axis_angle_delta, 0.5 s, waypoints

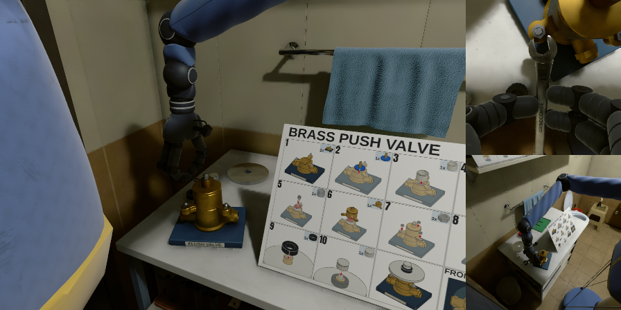R 669 109 896, -4 3 -100, -96 28 5, 6, tips 0 -16 159, 15 12 161, -15 12 160. Camera 70 -281 1276, 84 36 -42, 37 -93 -4

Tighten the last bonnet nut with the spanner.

position: 0.0 0.0 -1.1; rotation: -0.65 -0.52 -0.55 0.4; gripper: 0.0; thumb: 0.0 0.5 -0.3; index: 0.0 -0.4 -0.2; middle: 0.0 -0.5 -0.3
